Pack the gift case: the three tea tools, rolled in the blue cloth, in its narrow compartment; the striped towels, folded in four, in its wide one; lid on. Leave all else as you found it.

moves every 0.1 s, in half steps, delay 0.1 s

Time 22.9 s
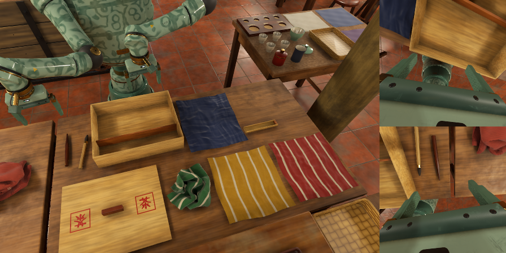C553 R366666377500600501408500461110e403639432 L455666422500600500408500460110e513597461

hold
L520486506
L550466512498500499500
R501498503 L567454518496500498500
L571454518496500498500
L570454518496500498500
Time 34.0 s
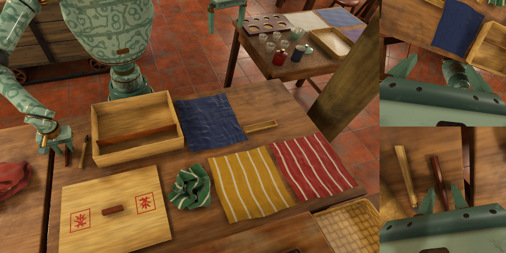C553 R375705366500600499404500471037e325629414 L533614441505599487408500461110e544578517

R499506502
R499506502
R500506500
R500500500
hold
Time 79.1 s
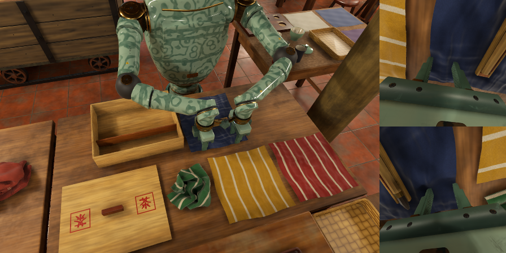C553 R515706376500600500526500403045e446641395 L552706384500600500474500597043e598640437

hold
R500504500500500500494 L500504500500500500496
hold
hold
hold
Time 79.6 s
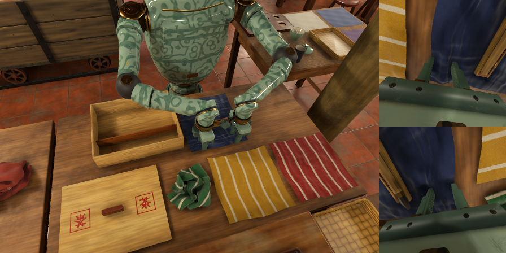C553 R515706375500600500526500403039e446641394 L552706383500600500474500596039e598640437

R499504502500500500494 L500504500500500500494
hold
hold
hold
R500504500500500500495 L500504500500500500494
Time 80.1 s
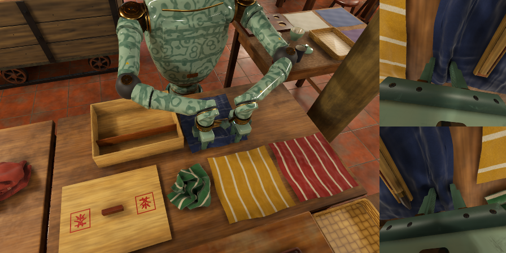C553 R515706376500600500526500403033e446641394 L552706383500600500474500596033e598640437

hold
hold
hold
R500504500500500500494 L499504502500500500495
hold
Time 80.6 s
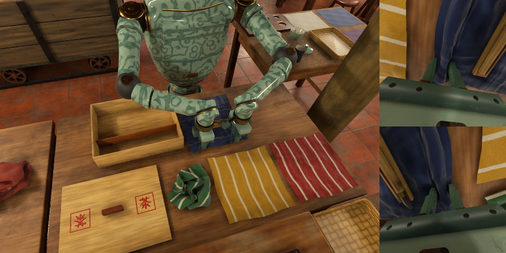C553 R515706376500600500526500403028e446642394 L552706383500600500473500596028e598640437

hold
hold
R499504502500500500494 L500504500500500500494
hold
hold
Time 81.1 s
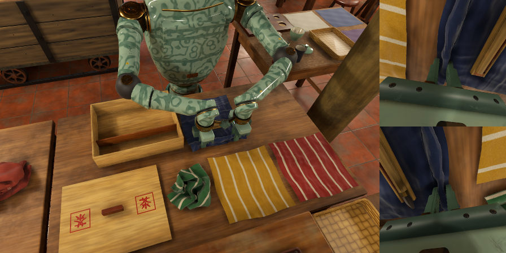C553 R515706376501600500526500403016e446642394 L552706383500600500473500596017e598640437

hold
R500504500500500500495 L500504500500502500494
hold
R499506502
hold
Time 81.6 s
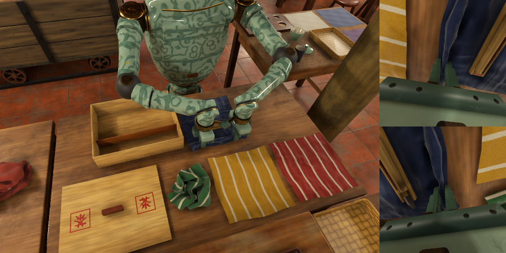C553 R515706376501600500526500403011e446642395 L552706383500600500474500597011e598640437

R500504500499500502496 L499506502500500500497
hold
R500504500500500500500 L499504502
hold
L499504502500500500495
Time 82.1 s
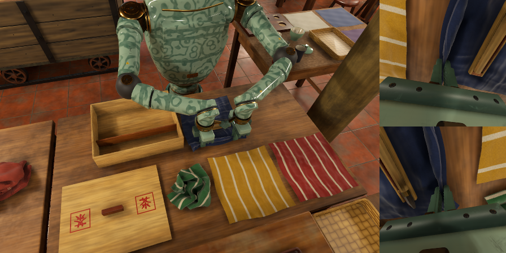C553 R515706376500600500526500403007e446641394 L552706383500600500474500597006e598640437

hold
hold
hold
L502506501
hold
hold
L500504500
R497506501
hold
R500504500
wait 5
R499506502
hold
L502506501
R498504499
hold
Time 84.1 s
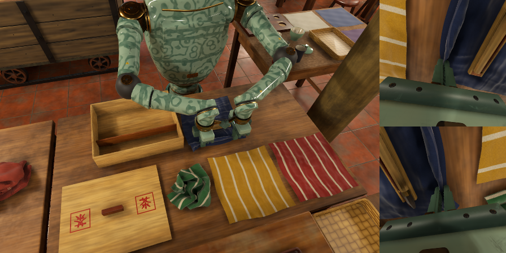C553 R515706376500600500526500403007e446641394 L552706383500600500474500596002e598640437

L500504500
R499506502
hold
hold
R500504500
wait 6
R499506502
L501506503
hold
R500504500 L500504500
hold
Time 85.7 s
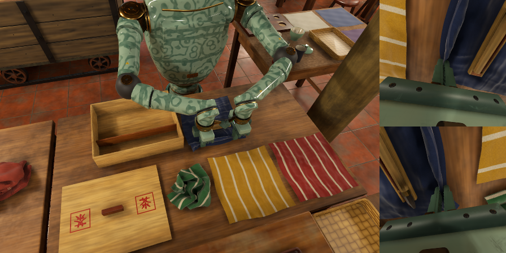C553 R515706376500600500526500403007e446641394 L552706383500600499474501596002e598640437

hold
hold
hold
hold
L502506501
hold
R499506502
L500504500
hold
hold
R498504499
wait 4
R499506502
hold
L502506501
hold
hold
R498496504496498500500 L500496504496500498500
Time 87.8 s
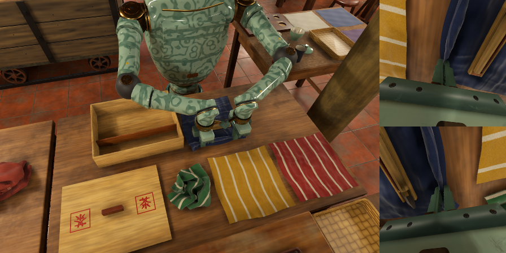C553 R515706376500600500526500403007e446642395 L552706383500600500474500596002e598640437

R497488505492498498500 L499488506490500497500
R496480507490500497500 L498480508488500496500
R496476507487500498500 L497478510490500497500
R496476512486498497500 L496478512487500495500
R496478516484500496500 L496478516482500495500
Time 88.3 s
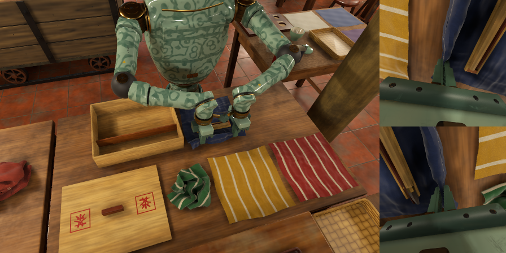C553 R515703377502600492526492404007e443640394 L551702385502600492474508596002e601639439

R495476518480500494500 L495474518480500494500
R495474518480500494500 L497474519480500494500
R495482518482500495500 L495482518483500494500
R495490518484500496500 L495490518485500495500
R494492517486500497500 L494492520486500497500
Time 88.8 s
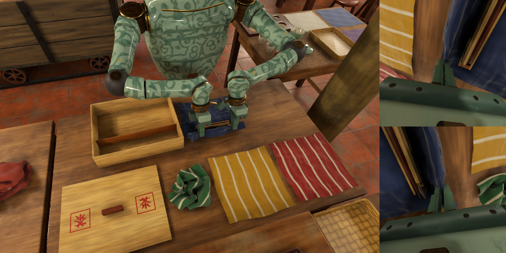C553 R513696381507596475526474407007e437637393 L550696389508596474475527593002e606636442

R494490520486500497500 L494490520484500496500
R494490520484500496500 L497490519485500495500
R494492520484500496500 L494492520485500495500
R494496521482500495500 L494496521482500495500
R494498524480500494500 L494500524480500494500
